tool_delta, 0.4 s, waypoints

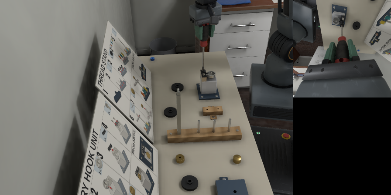R 160 553 1012, 0 100 -1, -95 -1 -31, 32. Base. Camera 807, -5 63 77, 100 8 0

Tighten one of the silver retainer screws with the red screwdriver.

R500501503500501600490 B500500500
